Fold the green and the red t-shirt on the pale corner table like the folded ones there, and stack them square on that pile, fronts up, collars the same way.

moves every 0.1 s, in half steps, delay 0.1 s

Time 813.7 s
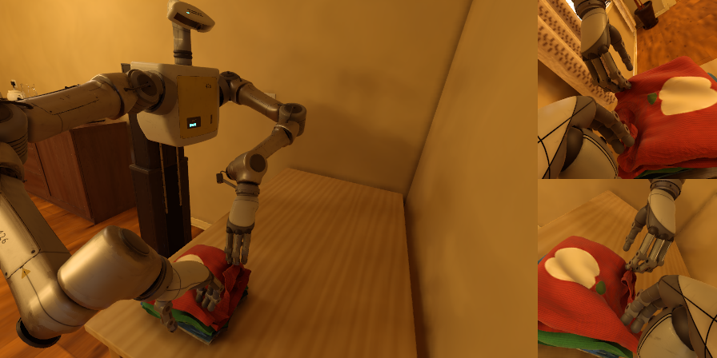C523 R469607335501600501561499580054t513516634i525586635m506586635r488586631e385529351 L487607383500600498505502600054t513484634i525414636m507414636r489413631e525534488

R495460495m500502500 L499460513t500502500i500498500m500499500r500499500
R492454494496500501500 L500456515504500501500
R490450494497500503500t500498500i500502500m500502500r500502500 L500452516504500501500t500502500i500498500m500498500r500498500
R490446492497500503500 L498446517504500501500r500499500
R490444492497500503500t500498500i500503500m500502500r500502500 L497444519504500499500t500502500i500498500m500497500r500498500
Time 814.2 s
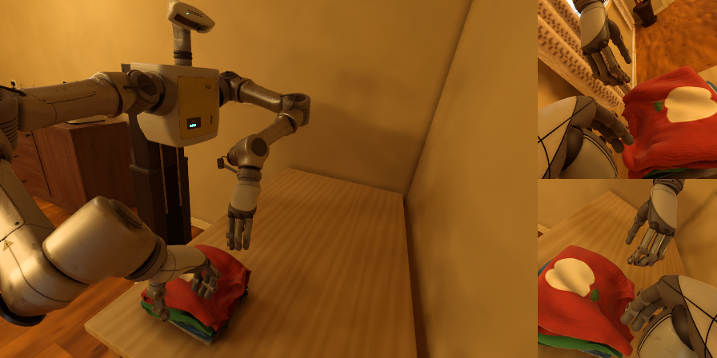C523 R467596333499600498560502580058t513514634i525588635m506588635r488589631e383521350 L487596386500600502505498600058t513486634i525412636m507412636r489411631e528524489

R489440491i500501500m500501500 L500440521504500499500i500499500m500499500
R487436491497500503500t500498500i500502500m500502500r500502500 L498436521504500501500t500503500i500498500m500498500r500497500e507444502
R487438489 L500440521504500501500r500498500
R490460494 L497460513
R496484499 L500482506502500499500
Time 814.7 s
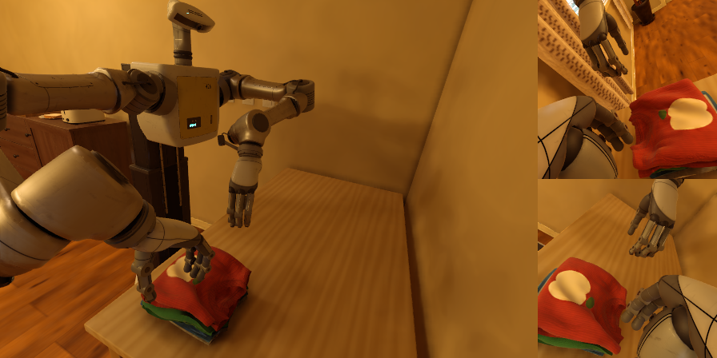C523 R464581330497600496561506579063t512511634i525591635m506591635r488591631e381513351 L487581390500600505505495600063t512489634i525410636m507410635r488409631e531512491

hold
L499500502
hold
hold
hold
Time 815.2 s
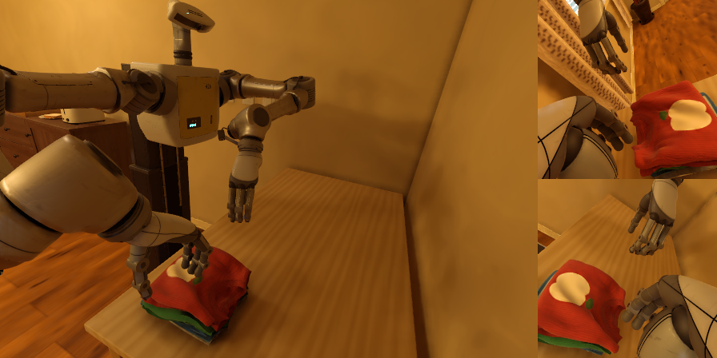C523 R464580330497600496561505579063t512511634i525591635m507591635r488591631e381513351 L487581390501600506505494600064t512489634i525409636m507409635r488409631e530512491

L499498504
hold
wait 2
R487480499t500497500i500503500m500503500r500503500 L502486529t500503500i500496500m500496500r500497500
R476466494t500499500i500501500m500501500r500501500 L505472555t500501500i500498500m500498500r500498500
R469458492t499496500i500504500m500504500r500504500 L508466568t499504500i500495500m500495500r500495500
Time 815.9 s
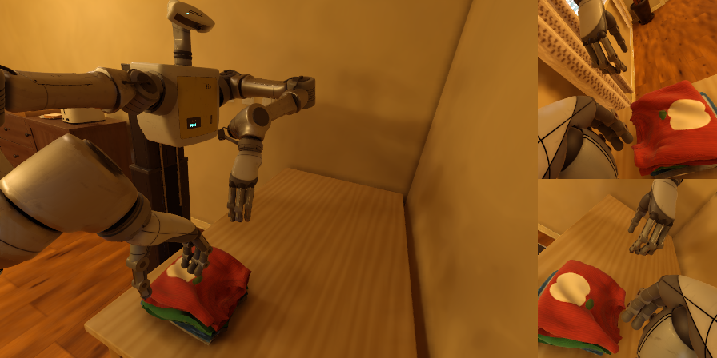C523 R463579329497600496561505579066t512510634i525592635m507592635r488593631e379511352 L488579394501600506505494600067t512491634i525408636m507408636r488407631e533510495

R469460494t500499500i499501500m500501500r500501500 L508468566t500502500i500499500m500499500r500498500
R473464493t499496500i499504500m500504500r500504500 L508470560t499505500i500496500m500495500r500496500
R475470492t500499500i500501500m500501500r500501500 L509472554t500502500i500499500m500498500r500499500
R477472492t499495500i500504500m500504500r500504500 L507476548t499505500i500495500m500495500r500496500e516474535
R480472495t500498500i500501500m500501500r500501500 L504478545t500502500i500498500m500498500r500498500
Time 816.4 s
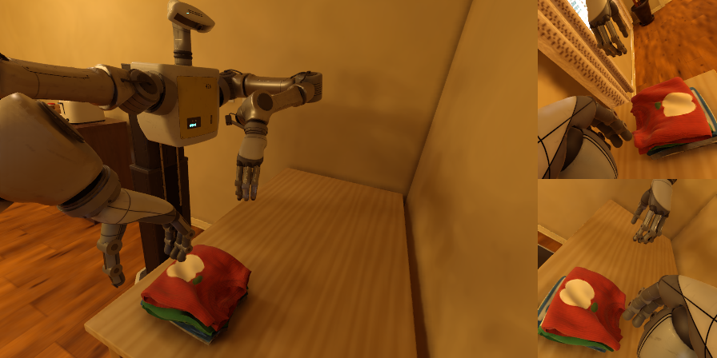C523 R456570327497600496561505579072t511507634i525595635m507595635r488596631e375505353 L490572409501600505505495600075t511495634i525404636m507403636r488403631e540505507

R482474497t499495500i500504500m500505500r500504500 L503480541t499505500i500495500m500495500r500495500
R483478498t500499500i500502500m500502500r500502500 L504482536t500502500i500498500m499498500r500497500
R487484497t499496500i500505500m500505500r500505500 L504486530t499505500i500494500m499495500r500494500
R489486499t500498500i500502500m500502500r500502500 L502488522t500502500i500497500m500498500r500497500
R492490500t499495500i500505500m500505500r501505500 L502492516t499505500i500495500m500495500r500495500
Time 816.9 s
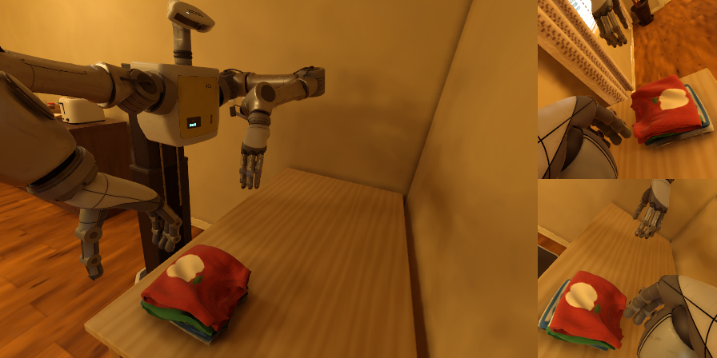C523 R452565325497600496560505579082t511502634i525601635m507601635r488601631e373502354 L491568417501600505505495600087t510501634i525397636m506397636r488396631e543502514

R494492502t499493500i500507500m500507500r501507500 L501494510t499507500i500493500m500493500r500493500
Rt499491499i500506501m500510500r500509500 Lt499508499i500492499m500491500r500492500
Rt499492499i500507500m500508500r500508500 L499496504
Ri500505500m500505500r500505500
hold
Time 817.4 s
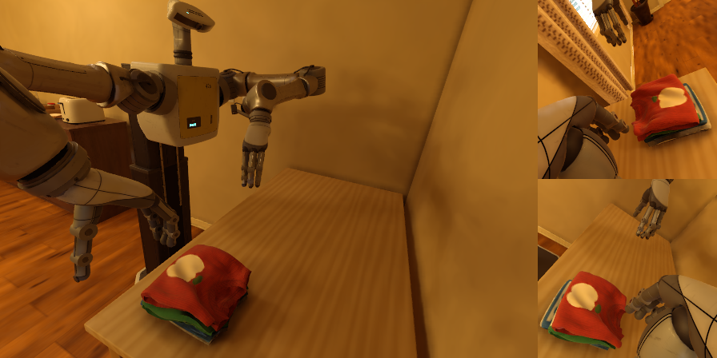C523 R451564325497600496561505579103t509491633i525610635m507611636r489612631e373501355 L492567419501600506505494600104t509510633i525391636m506388636r488388631e543501515

hold
hold
hold
hold
hold
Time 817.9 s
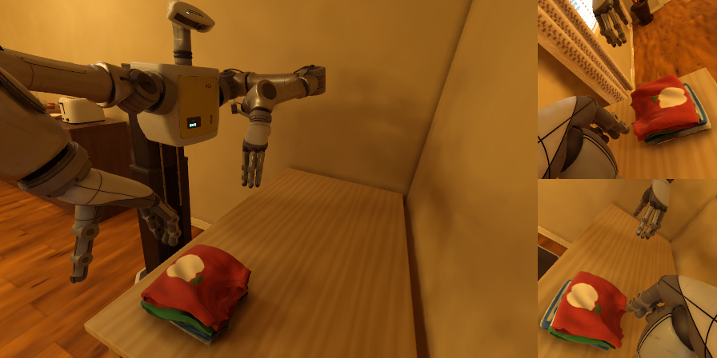C523 R451564325497600496561505579103t509490633i525611635m507612636r489613631e373501355 L492567419501600506505494600104t509510633i525391636m506387636r488387631e543501515

hold
hold
hold
hold
hold
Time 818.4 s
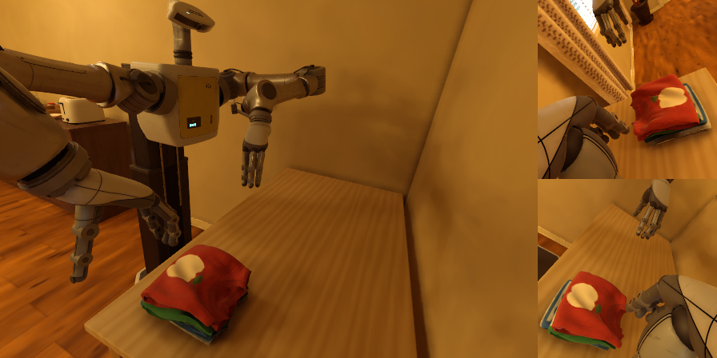C523 R451564325497600496561505579103t509490633i525611635m507612636r489613631e373501355 L492567419501600506505494600104t509510633i525391636m506387636r488387631e543501515

done
